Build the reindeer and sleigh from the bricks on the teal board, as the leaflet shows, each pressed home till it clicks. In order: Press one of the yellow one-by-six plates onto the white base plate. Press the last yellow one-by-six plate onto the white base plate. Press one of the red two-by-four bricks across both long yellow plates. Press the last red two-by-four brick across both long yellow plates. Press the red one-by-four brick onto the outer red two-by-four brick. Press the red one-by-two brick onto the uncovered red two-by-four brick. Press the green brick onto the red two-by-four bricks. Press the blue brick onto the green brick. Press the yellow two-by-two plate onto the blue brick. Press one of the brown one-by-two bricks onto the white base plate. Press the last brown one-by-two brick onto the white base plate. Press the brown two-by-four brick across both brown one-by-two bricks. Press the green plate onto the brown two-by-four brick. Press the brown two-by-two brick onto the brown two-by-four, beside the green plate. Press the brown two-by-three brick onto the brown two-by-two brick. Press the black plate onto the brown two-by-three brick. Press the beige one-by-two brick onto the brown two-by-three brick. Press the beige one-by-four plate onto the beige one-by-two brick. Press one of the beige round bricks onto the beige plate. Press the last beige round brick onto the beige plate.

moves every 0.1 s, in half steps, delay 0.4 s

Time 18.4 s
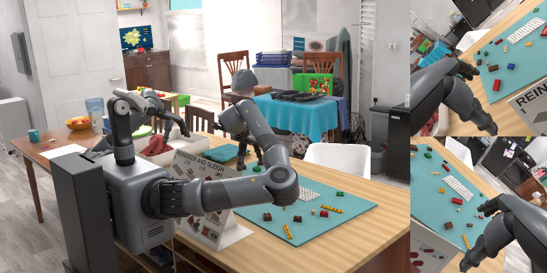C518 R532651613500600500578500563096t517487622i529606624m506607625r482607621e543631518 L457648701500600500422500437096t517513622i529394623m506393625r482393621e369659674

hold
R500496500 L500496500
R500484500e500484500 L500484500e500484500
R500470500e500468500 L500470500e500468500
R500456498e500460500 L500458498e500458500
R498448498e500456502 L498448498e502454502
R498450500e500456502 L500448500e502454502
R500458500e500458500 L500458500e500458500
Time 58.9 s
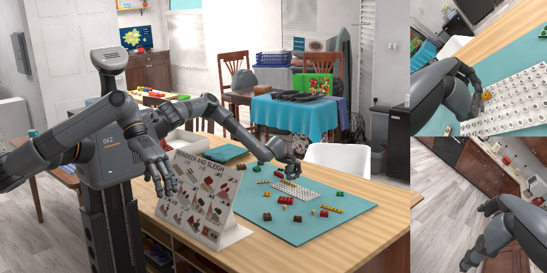C518 R461622514500600500562500422096t517487622i529606623m506607625r482607621e366602504 L585710703500600500430500428000t517461607i524450608m506456568r487459561e493617712

L538494417500494500500t500511501i501486501m500500505
R500500498 L543498410500492500500
L545502410500492500500i500498500r500500501e560526444
R500500500 L543506414500492500500
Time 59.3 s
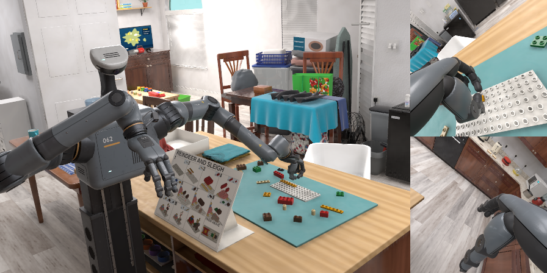C518 R461622514500600500562500422096t517487622i529606623m506607625r482607621e366602504 L589707696501600500432500427000t517466608i525443609m506456571r487460563e494620711

L543506414500492500500
L543510410498492500500
L541514412498492500500
L538516417500492500500
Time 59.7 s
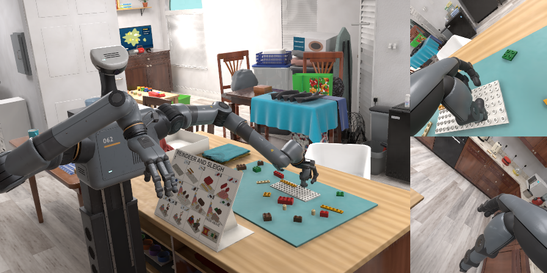C518 R461622514500600500562500422096t517487622i529606623m506607625r482607621e365602504 L600707675500600500437500422013t517474608i526433609m506456575r487460566e509628698

L531518431500494498500
L524520442500496498500
L515520465
L510516483500498498500
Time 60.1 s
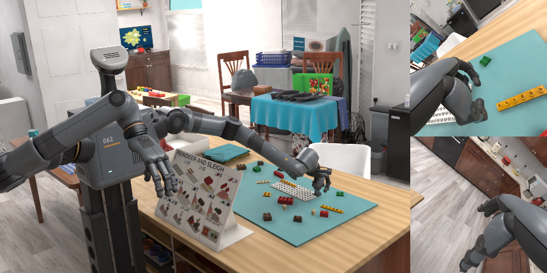C518 R461622514500600500562500422096t517487622i529606623m506607625r482607621e366602504 L608710658500600500442500419013t517474608i526433609m506456575r487460567e516637685

L503510494
L500504498
hold
hold
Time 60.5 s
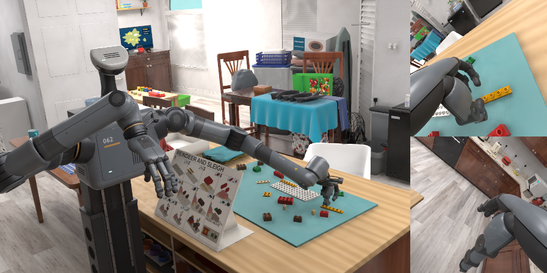C518 R461622514500600500562500422096t517487622i529606623m506607625r482607621e365602504 L613714647500600500445500417013t517474608i526433609m506456575r487460567e520645669

hold
hold
L500498502
hold
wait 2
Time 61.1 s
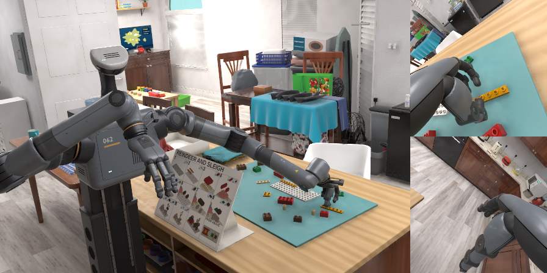C518 R461622514500600500562500422096t517487622i529606623m506607625r482607621e366602504 L613715647501600500445501417013t517474608i526433609m506456575r487460567e520645668

L500512496500502502500
L501526492
L501530492
L501524494500502500500
L498514498
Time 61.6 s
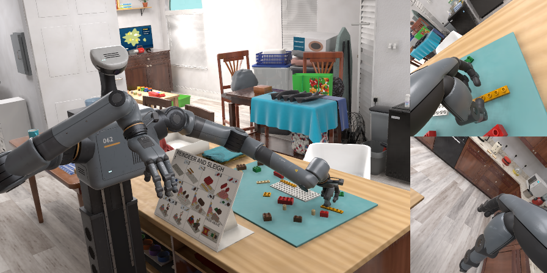C518 R461622514500600500562500422096t517487622i529606623m506607625r482607621e366602504 L613715647501600500445501417013t517474608i526433609m506456575r487460567e520645669

hold
hold
hold
Lt501497500i500503500
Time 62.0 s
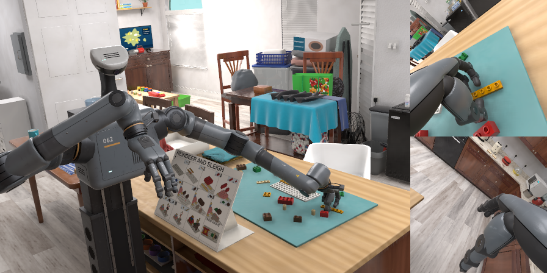C518 R461622514500600500562500422096t517487622i529606623m506607625r482607621e366602504 L613721645500600500443500418013t517474608i526433609m506456575r487460567e520648665

L500500500500498500500t500495500i499505500
Li499505500
Li499505500
Li499505500
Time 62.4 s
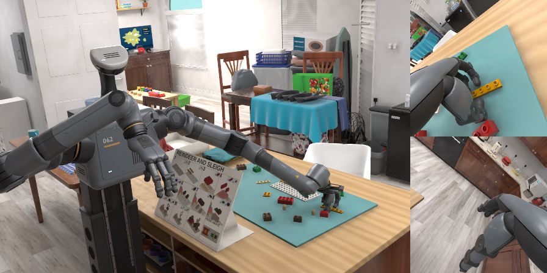C518 R461622514500600500562500422096t517487622i529606623m506607625r482607621e365602504 L613721645500600500443500418013t517474608i526434609m506456575r487460567e520648665

L500502500t500498500i499505500
Li500501500
L500504500t501498498i500503498
Lt501492495i499509494m500500497r500500498
